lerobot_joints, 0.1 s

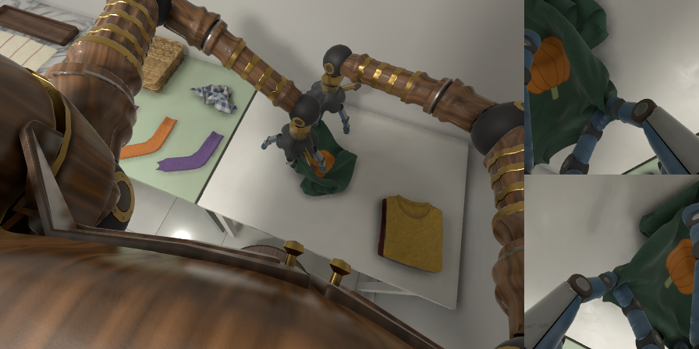R joints 15 73 -101 77 72 -74 -105, 720 40 134, 6 0 -100, -99 13 -6, 0, tips 0 -3 178, 116 0 177, 0 15 177, -115 0 177. L joints 30 86 -124 116 66 -62 93, 524 76 127, 5 0 -100, -100 4 -5, 0, tips 0 4 179, 116 0 177, 0 -14 178, -115 0 177. Torso joints 495. Base. Camera 94 23 916, 38 15 -91, 37 -93 0
{"right_j1.pos": 14.5, "right_j2.pos": 72.6, "right_j3.pos": -101.1, "right_j4.pos": 77.3, "right_j5.pos": 71.5, "right_j6.pos": -74.4, "right_j7.pos": -105.2, "right_grip.pos": 0, "right_thumb_x.pos": 0.0, "right_thumb_y.pos": -3.5, "right_thumb_z.pos": 178.5, "right_index_x.pos": 116.1, "right_index_y.pos": 0.0, "right_index_z.pos": 177.2, "right_middle_x.pos": -0.1, "right_middle_y.pos": 15.4, "right_middle_z.pos": 176.9, "right_ring_x.pos": -115.1, "right_ring_y.pos": 0.0, "right_ring_z.pos": 176.9, "left_j1.pos": 29.8, "left_j2.pos": 86.2, "left_j3.pos": -124.3, "left_j4.pos": 116.3, "left_j5.pos": 65.9, "left_j6.pos": -62.1, "left_j7.pos": 92.6, "left_grip.pos": 0, "left_thumb_x.pos": 0.0, "left_thumb_y.pos": 4.3, "left_thumb_z.pos": 178.8, "left_index_x.pos": 116.1, "left_index_y.pos": -0.1, "left_index_z.pos": 177.1, "left_middle_x.pos": 0.1, "left_middle_y.pos": -14.4, "left_middle_z.pos": 178.1, "left_ring_x.pos": -115.0, "left_ring_y.pos": 0.0, "left_ring_z.pos": 176.9, "t1.pos": 495.2, "forward.pos": 0.0, "left.pos": 0.0, "turn_left.pos": 0.0}

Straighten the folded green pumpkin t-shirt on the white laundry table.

{"right_j1.pos": 15.4, "right_j2.pos": 74.5, "right_j3.pos": -99.4, "right_j4.pos": 80.0, "right_j5.pos": 72.3, "right_j6.pos": -76.8, "right_j7.pos": -102.3, "right_grip.pos": 0, "right_thumb_x.pos": 0.0, "right_thumb_y.pos": 20.3, "right_thumb_z.pos": 161.6, "right_index_x.pos": 115.7, "right_index_y.pos": 0.0, "right_index_z.pos": 177.3, "right_middle_x.pos": 0.2, "right_middle_y.pos": -16.1, "right_middle_z.pos": 155.1, "right_ring_x.pos": -116.0, "right_ring_y.pos": 0.0, "right_ring_z.pos": 176.9, "left_j1.pos": 29.8, "left_j2.pos": 90.2, "left_j3.pos": -123.0, "left_j4.pos": 119.2, "left_j5.pos": 67.9, "left_j6.pos": -62.0, "left_j7.pos": 87.0, "left_grip.pos": 0, "left_thumb_x.pos": 0.0, "left_thumb_y.pos": -19.7, "left_thumb_z.pos": 161.8, "left_index_x.pos": 116.5, "left_index_y.pos": -0.1, "left_index_z.pos": 177.1, "left_middle_x.pos": 0.2, "left_middle_y.pos": 19.0, "left_middle_z.pos": 154.2, "left_ring_x.pos": -116.0, "left_ring_y.pos": 0.0, "left_ring_z.pos": 176.9, "t1.pos": 495.3, "forward.pos": 0.0, "left.pos": 0.0, "turn_left.pos": 0.0}
